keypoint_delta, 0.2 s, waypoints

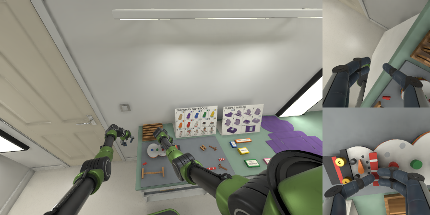R 55 945 492, 0 100 0, -100 0 -4, 5, tips 0 -12 128, 12 11 130, -12 11 130. L -292 901 514, 0 100 0, 88 0 47, 28, tips 0 23 145, 12 -22 147, -12 -22 146. Base. Camera 1849, 0 68 73, 100 0 0

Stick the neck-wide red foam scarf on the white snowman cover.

R501508500493500500503500500t500505497i500496498m500496498 L500500500504500502496500498t500500500i500500500m500499501 B500500500
